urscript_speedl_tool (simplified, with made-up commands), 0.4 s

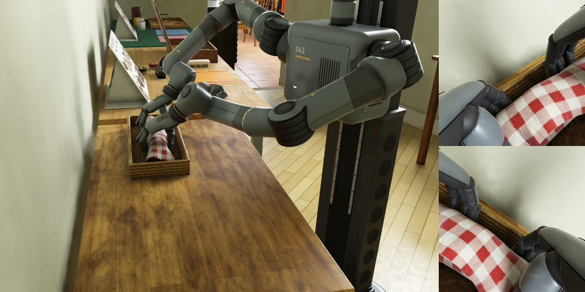R -217 545 1364, -2 98 -19, -95 -8 -30, 53, tips 16 9 123, 27 80 124, 6 77 124, -15 74 121. L -193 544 1243, -10 98 18, 99 9 8, 53, tips 16 -11 124, 27 -82 125, 6 -78 125, -15 -72 121. Base. Camera 578, 0 40 92, 100 -1 0

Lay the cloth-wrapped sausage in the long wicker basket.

right: speedl(in_tool([-0.002, 0.002, -0.001, 0.00, 0.00, 0.00]), a=5)
right: rq_move(71)
right: set_thumb([-0.004, -0.074, 0.005])
right: set_index([0.005, 0.058, 0.005])
right: set_middle([0.000, 0.055, 0.004])
right: set_ring([-0.002, 0.045, 0.001])
left: speedl(in_tool([-0.003, 0.000, 0.000, 0.00, 0.00, 0.00]), a=5)
left: rq_move(70)
left: set_thumb([-0.003, 0.072, 0.005])
left: set_index([0.005, -0.060, 0.005])
left: set_middle([0.000, -0.052, 0.003])
left: set_ring([-0.003, -0.043, 0.001])
set_base([0.000, 0.000, 0.000])
